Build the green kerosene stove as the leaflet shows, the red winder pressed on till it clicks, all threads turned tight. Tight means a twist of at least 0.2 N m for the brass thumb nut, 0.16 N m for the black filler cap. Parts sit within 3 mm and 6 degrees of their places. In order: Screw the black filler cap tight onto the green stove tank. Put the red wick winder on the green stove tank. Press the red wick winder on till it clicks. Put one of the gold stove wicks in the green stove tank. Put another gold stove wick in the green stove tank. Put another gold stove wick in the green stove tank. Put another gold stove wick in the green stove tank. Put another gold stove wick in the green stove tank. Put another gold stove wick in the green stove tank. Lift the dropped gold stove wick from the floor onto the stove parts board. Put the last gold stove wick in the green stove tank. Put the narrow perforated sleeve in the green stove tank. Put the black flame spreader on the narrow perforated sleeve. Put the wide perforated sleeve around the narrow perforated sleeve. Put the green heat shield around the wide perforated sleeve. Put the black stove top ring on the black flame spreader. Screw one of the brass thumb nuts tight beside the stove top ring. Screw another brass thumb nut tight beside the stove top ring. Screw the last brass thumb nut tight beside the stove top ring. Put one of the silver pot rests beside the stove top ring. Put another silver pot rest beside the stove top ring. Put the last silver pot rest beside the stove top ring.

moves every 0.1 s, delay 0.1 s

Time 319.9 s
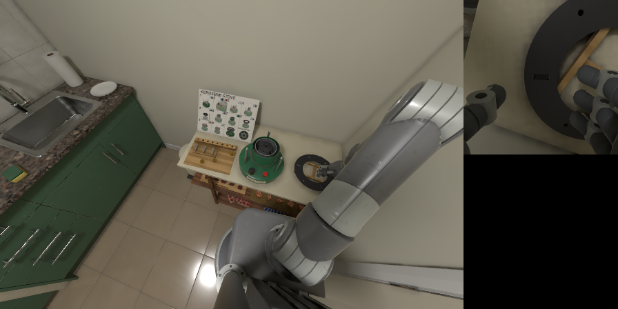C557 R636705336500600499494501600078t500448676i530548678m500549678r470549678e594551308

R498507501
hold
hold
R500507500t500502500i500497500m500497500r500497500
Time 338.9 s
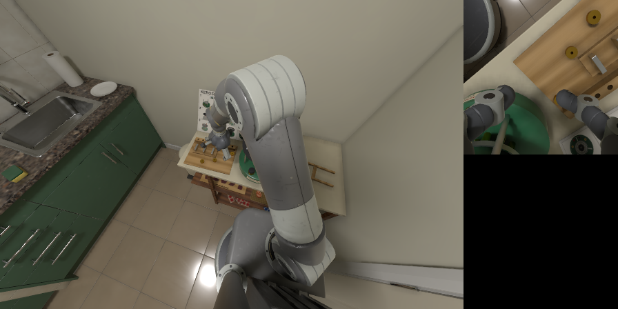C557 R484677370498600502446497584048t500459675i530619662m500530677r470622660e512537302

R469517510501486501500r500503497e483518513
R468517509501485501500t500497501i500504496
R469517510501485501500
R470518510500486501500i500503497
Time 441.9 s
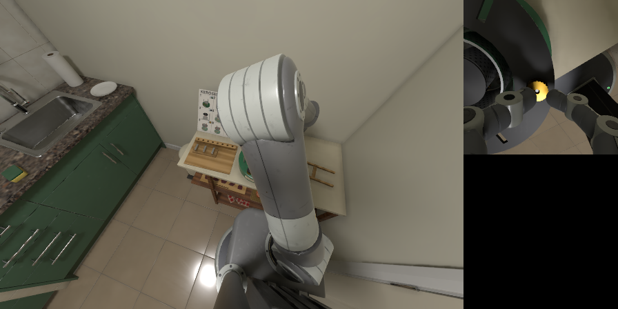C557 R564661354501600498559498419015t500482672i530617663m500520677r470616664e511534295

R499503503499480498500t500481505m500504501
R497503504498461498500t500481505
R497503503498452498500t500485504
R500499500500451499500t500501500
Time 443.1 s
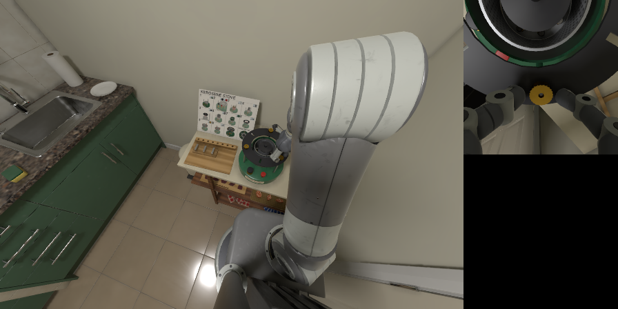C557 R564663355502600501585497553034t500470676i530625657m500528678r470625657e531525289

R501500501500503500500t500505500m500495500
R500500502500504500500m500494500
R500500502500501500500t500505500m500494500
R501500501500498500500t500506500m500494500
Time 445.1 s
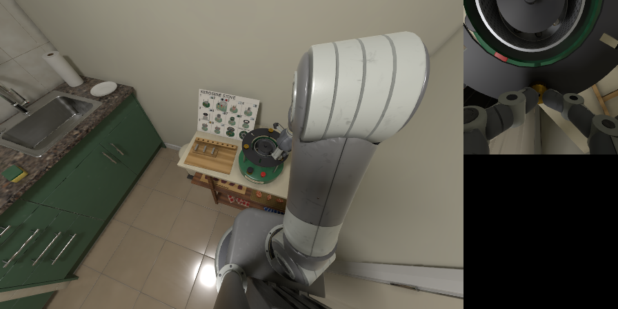C557 R564662356502600502586498552003t500485673i530598675m500512676r470602673e531525289

R499505499500502500500r500499500
R500505499500514500500i500499500r500497501
R501505499499527499500r500496502e485506507
R500505500499534499500t500519491i500499500r500496502e481507508
R500505500500534500500i500498500r500496502e483506507
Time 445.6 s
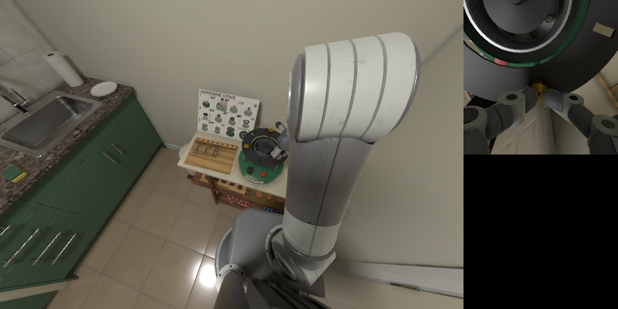C557 R564661355502600501594498534004t500484673i530596676m500512676r470600674e529526290

R500506500500522500500e489505506
R500506501
hold
hold
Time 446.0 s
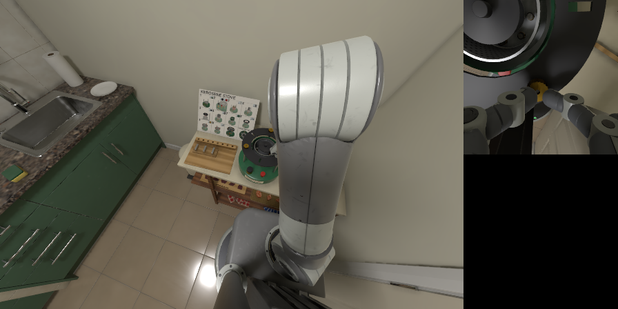C557 R564661355502600500600498504005t500484673i530594676m500512676r470596676e525527291

R500506501500514499500
R499506500500525499500
R499506501500518499500
R500506502500507499500
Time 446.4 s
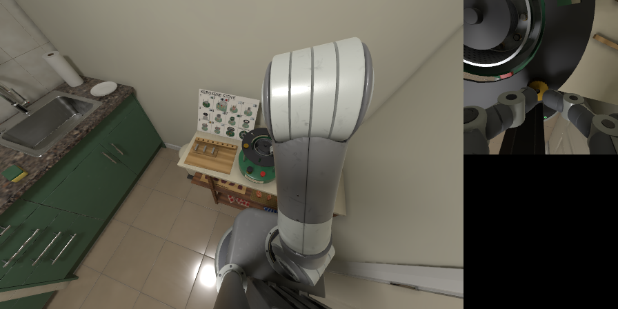C557 R564661355502600499599498486004t500484673i530594676m500512676r470596676e523528292

hold
hold
hold
hold
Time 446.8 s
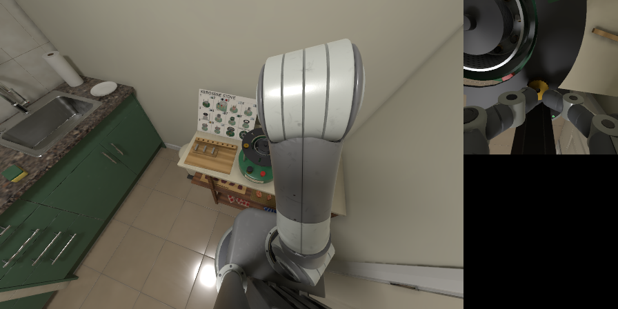C557 R564661355502600499598498481004t500485673i530594676m500512676r470596676e522528292

R500506501500520499500
R500506501500537499500
R500506502500528499500
hold
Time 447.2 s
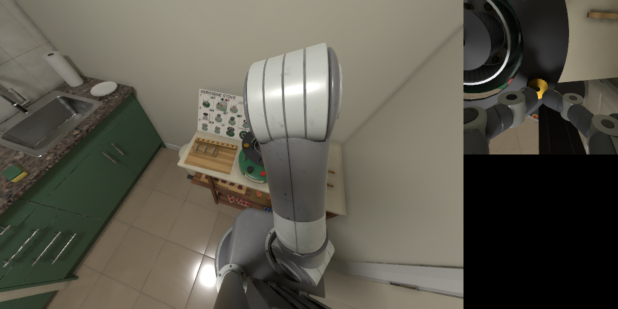C557 R564661355502600499588498452004t500485673i530594676m500512676r470596676e519530293

hold
hold
hold
hold
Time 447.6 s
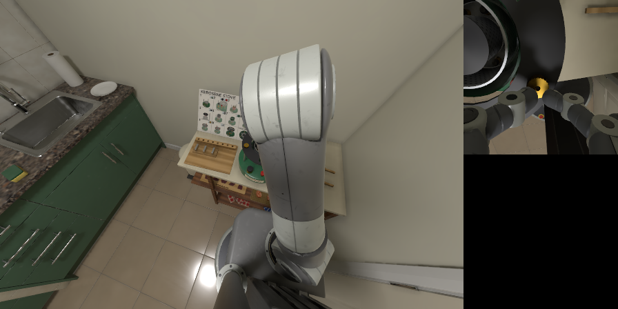C557 R564661355502600499586498449004t500485673i530594676m500512676r470596676e518530293

R502506502
hold
hold
hold
R502506502500509499500
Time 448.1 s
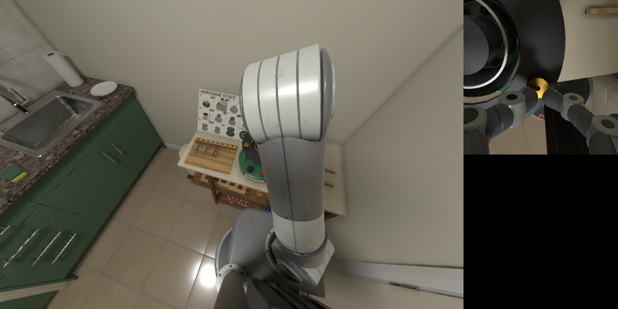C557 R564661355502600499586498449004t500485673i530594676m500512676r470596676e518530294

R502506502500515499500
R503506503500511499500
hold
hold
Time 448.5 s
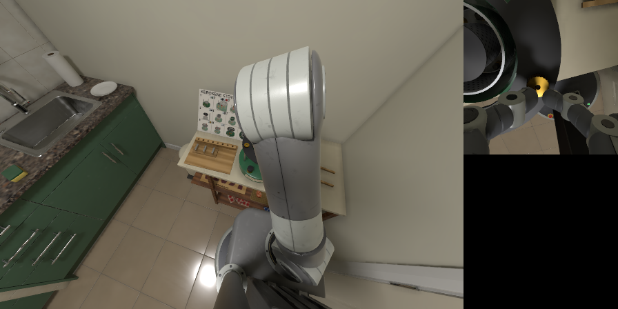C557 R564661355501600499579498439004t500485673i530594676m500512676r470596676e516531295

R503506502500502499500
hold
hold
hold
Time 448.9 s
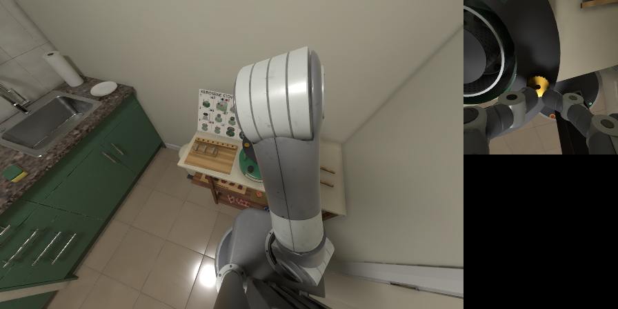C557 R564661355501600499579499438003t500485673i530594676m500512676r470596676e516531294

hold
hold
hold
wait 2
R501505500t500518492i500501500m500469481
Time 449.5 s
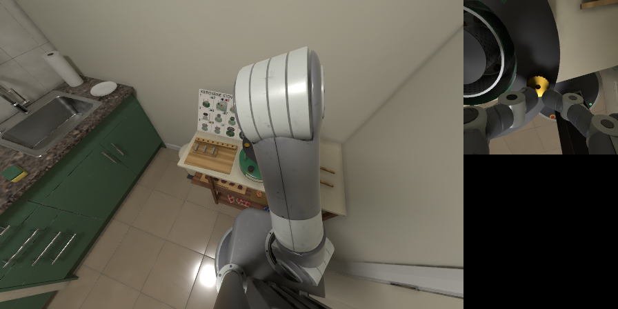C557 R564661356501600499578499438003t500485673i530594676m500512676r470596676e516531294

R501504500t500509496i500509496m500481489r500508496
Rt500493501i500522488m500503498r500520488
Rt500483503i500522487m500518502r500521487
Rt500481504i500516489m500521503r500516489
R500500500t500479504i500512490m500517503r500512490
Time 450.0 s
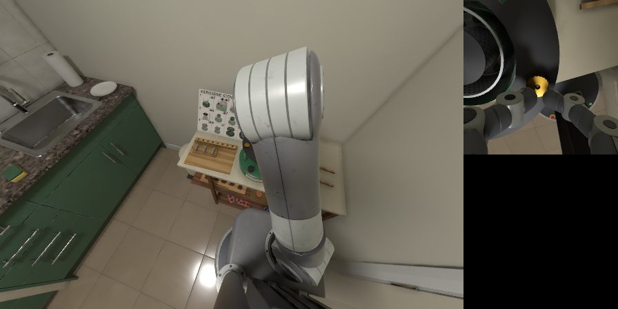C557 R564661355501600499578498438009t500482672i530613666m500515675r470612667e516531294

R500487500t500488502m500507501r500508493
R499473500t500497500i500505496
R497464501t500502500
R492464504499499500500
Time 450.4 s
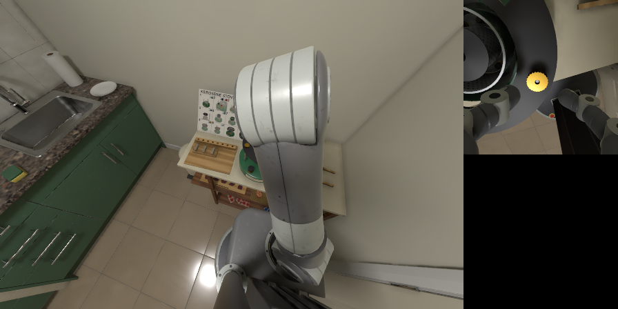C557 R564656355502600499578498438044t500464676i530624657m500531678r470624657e516529290

R478479510499497500500
R463496517499495499500e481506500
R450507523499494499500e472512508
R442512526500493500500e471515510
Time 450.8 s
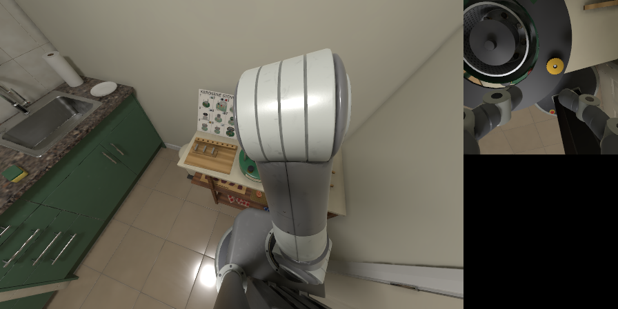C557 R555646359503600498581497441041t500466676i530625657m500531678r470625657e513528285

R441514527500492500500e472518511
R440514527500492500500
R439514527500492500500
R440514527501492500500
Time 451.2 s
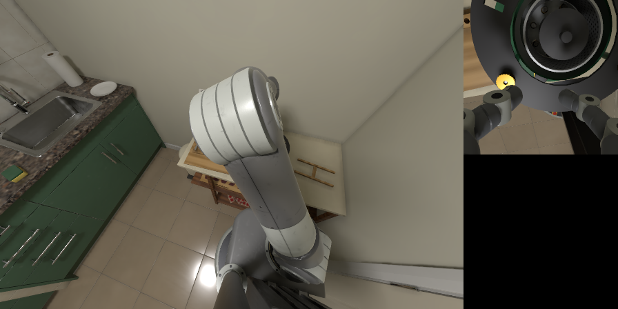C557 R529652371504600498587495450041t500467676i530625657m500531678r470625657e501536290

R440514527501493500500
R441513527500493500500
R440513527500492500500
R441515527500492500500
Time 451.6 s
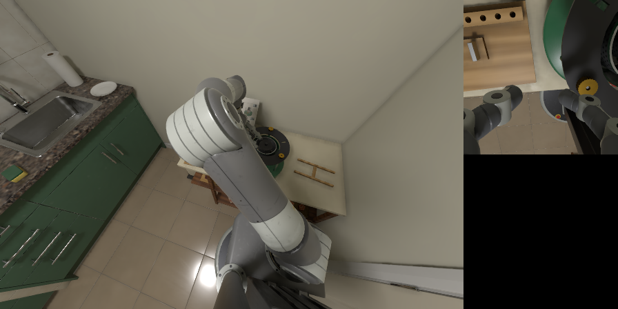C557 R503658383506600498592494461041t500467676i530625657m500531678r470625657e489547296

R443522526501493501500
R448530524501494501500
R459543519501495501500
R471555514501496501500
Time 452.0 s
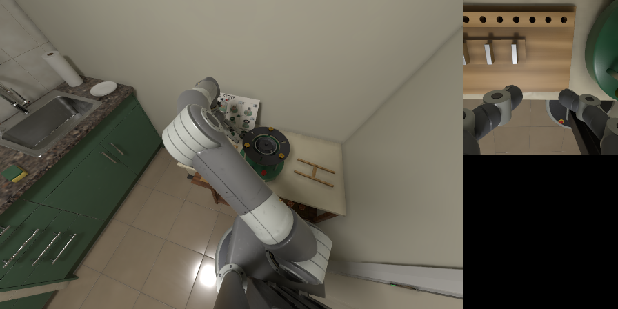C557 R478668394507600498595493471041t500467676i530625657m500531678r470625657e481562304

R486562508e487540516
R496562504501499501500
R500550501
R502534501
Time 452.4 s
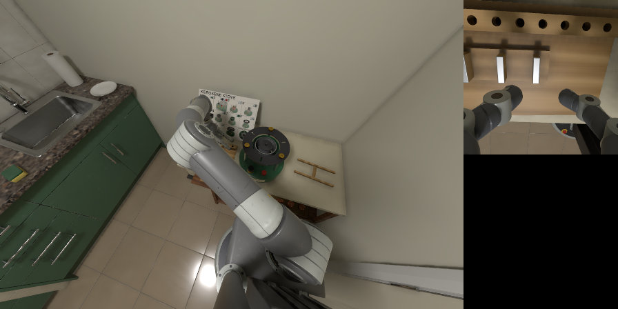C557 R469694398507600497596492475041t500467676i530625657m500531678r470625657e475580312

R501517500
R501505500
hold
hold
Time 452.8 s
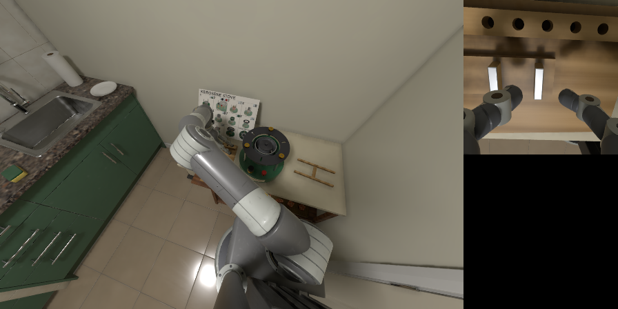C557 R469703398507600498596493475041t500467676i530625657m500531678r470625657e475585314

hold
hold
R500507501t500505500m500495500
R500515501
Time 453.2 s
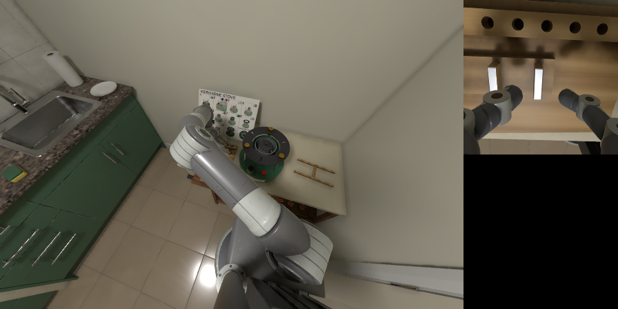C557 R469703398506600498596493475041t500467676i530625657m500531678r470625657e475585314

R501518501500501500500t500505500m500495500
R501515500t500505500m500495500
R501511499t500505500m500495500
R500507500t500505500m500495500
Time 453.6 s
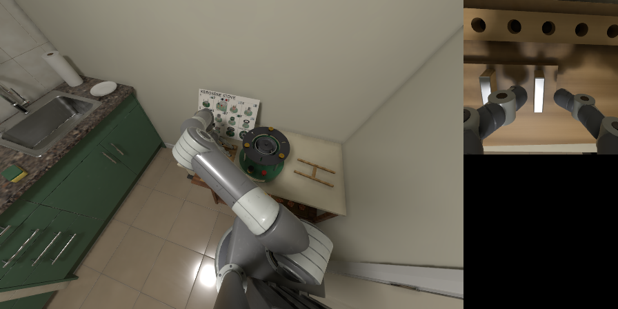C557 R469711398507600498596493474027t500474676i530625657m500524678r470625657e474590316

Rt500505500m500495500
R500501500t500505500m500495500
Rt500505500m500495500
Rt500505500m500495500
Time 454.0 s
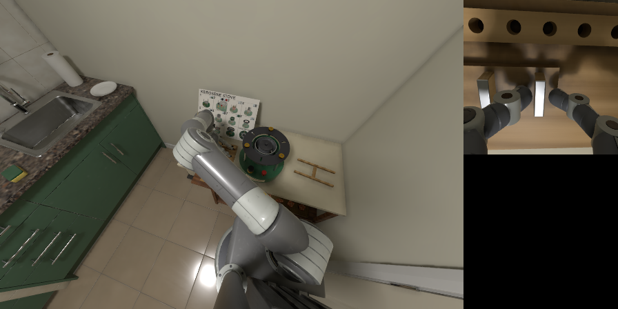C557 R469712398506600498596493474017t500478676i530625657m500519678r470625657e474591316

Rt500505500m500495500
Rt500505500m500495500
Rt500501500m500499500
Rt500505498i500498502m500491496r500498502
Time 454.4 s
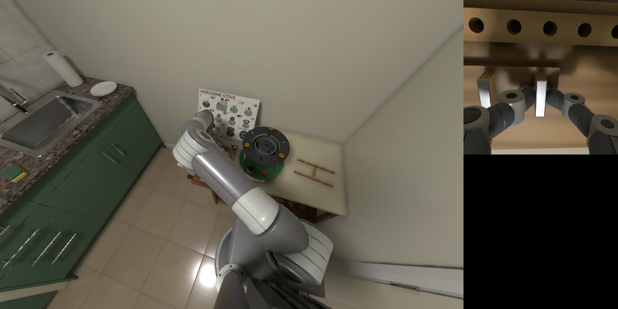C557 R469712398506600498596493474009t500483676i530625657m500515679r470625657e474591316

Rt500510495i500493506m500483492r500493506
Rt500514493m500478489
R500498500i500492506m500479490r500492506
R500488500i500492506m500479490r500492506
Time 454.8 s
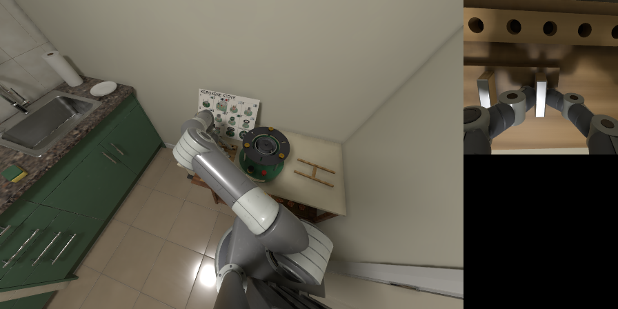C557 R469712398506600498596493474006t500484675i530619662m500513678r470619662e474591316

R500475500t500513495i500492506r500492506
R500458500i500492505r500492505
R501446499i500492505r500492505
R502439499i500492505r500492505
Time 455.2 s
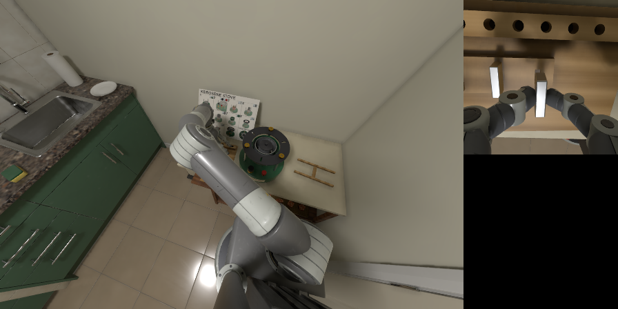C557 R469698398506600499596494474006t500484675i530608669m500513677r470609669e475584313

R504437497i500492505r500492505e506468485
R511438493i500493504r500492504
R521444486499501500500
R534454479499502500500
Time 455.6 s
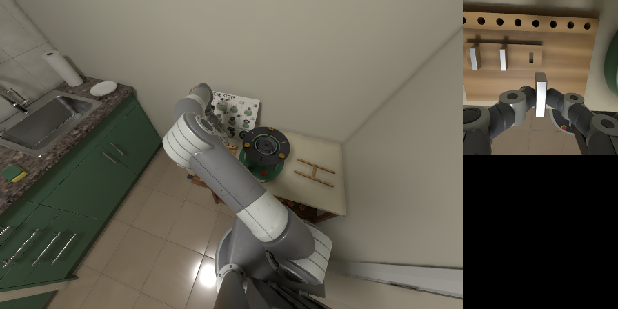C557 R473671396506600499596494474006t500484675i530600675m500513677r470599675e478568306

R544464473499502499500r500496501
R549474469499502499500
R551481467499503499500
R553484466499503499500
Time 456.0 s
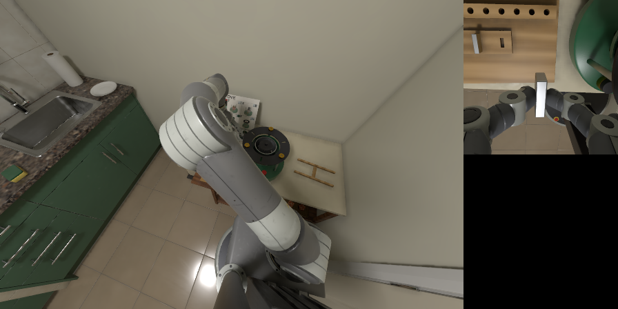C557 R492657384506600499595494470006t500484675i530599675m500513677r470594676e486550296

R553484466499503499500
R553484466499503499500e525472477
R553484466499503499500e527474477
R552485466499502499500e530476477
